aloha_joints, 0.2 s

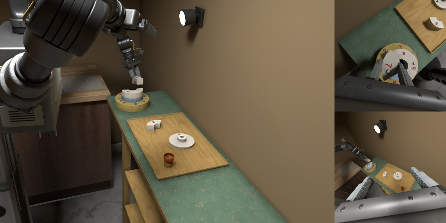R joints 146 48 -88 141 -50 5 -26, 395 -97 584, 57 66 -50, 78 -62 7, 110. L joints 98 76 -114 77 -55 22 -127, 505 595 156, 30 -29 -91, -69 -73 1, 40. Torso joints 865. Base. Camera 254 -1030 797, 24 86 -46, 97 -23 6
[1.712, 1.326, -1.984, 1.353, -0.964, 0.376, -2.212, 0.36, 2.554, 0.830, -1.542, 2.455, -0.865, 0.079, -0.459, 1.00, 0.865, 0.000, 0.000, 0.000]

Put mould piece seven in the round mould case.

[1.686, 1.323, -1.985, 1.348, -0.935, 0.372, -2.209, 0.28, 2.555, 0.832, -1.542, 2.456, -0.865, 0.079, -0.459, 1.00, 0.865, 0.000, 0.000, 0.000]
